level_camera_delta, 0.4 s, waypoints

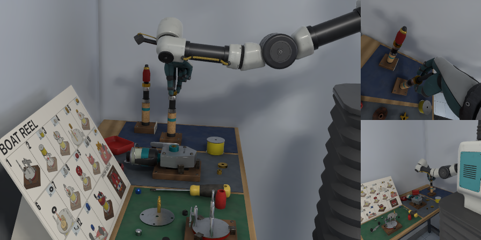R -8 353 1405, 0 100 0, 28 0 96, 28, tips 15 25 125, 24 69 125, 6 68 126, -10 41 56, -22 42 51. Base. Camera 1334, 1 31 95, 100 -4 0

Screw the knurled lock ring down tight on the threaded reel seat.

R500501500500477500501t500500500i500500500m500500500r500500503l500499503 B500500500
